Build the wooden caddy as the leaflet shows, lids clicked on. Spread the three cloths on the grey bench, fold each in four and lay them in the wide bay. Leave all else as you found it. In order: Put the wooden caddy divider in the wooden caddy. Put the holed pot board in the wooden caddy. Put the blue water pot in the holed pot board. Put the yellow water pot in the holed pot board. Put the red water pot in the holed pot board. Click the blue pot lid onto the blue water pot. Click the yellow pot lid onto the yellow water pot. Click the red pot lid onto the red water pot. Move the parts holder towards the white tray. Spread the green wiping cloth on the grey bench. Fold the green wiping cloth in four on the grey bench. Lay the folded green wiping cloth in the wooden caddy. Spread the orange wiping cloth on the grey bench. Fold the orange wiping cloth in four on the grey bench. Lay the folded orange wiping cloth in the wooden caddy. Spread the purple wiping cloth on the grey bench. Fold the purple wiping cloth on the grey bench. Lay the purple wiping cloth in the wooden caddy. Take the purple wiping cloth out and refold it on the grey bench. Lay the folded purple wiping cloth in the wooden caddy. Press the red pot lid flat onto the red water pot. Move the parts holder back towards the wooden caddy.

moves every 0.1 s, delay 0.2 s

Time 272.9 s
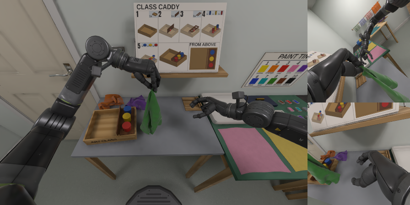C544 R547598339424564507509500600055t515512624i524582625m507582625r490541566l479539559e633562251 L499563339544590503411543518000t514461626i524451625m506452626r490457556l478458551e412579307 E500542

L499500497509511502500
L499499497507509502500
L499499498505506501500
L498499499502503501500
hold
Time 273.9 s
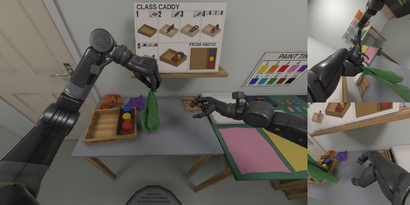C544 R547597339424564507509500600055t515512624i524582625m507582625r490541566l479539559e632562251 L499563338541591508416534543000t514461626i524451625m506452626r490457556l478458551e416576309 E500542

hold
hold
hold
hold
hold
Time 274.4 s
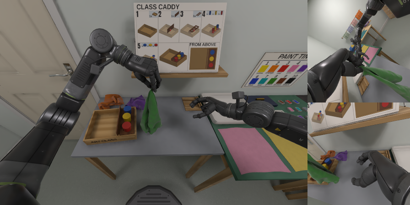C544 R547597339424564507509500600055t515512624i524582625m507582625r490541566l479539559e632562251 L499563338541591508416534543000t514461626i524451625m506452626r490457556l478458551e416576309 E500542

hold
hold
hold
hold
hold
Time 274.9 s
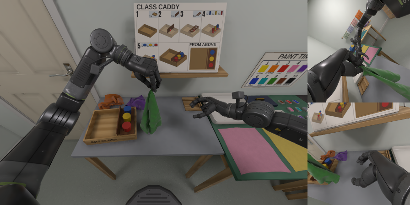C544 R547597339424564507509500600055t515512624i524582625m507582625r490541566l479539559e632562251 L499563338541591508416534543000t514461626i524451625m506452626r490457556l478458551e416576309 E500542

hold
L499499498502503499500
L500499497504506498500
L500499497505509497500
L500499496506511497500
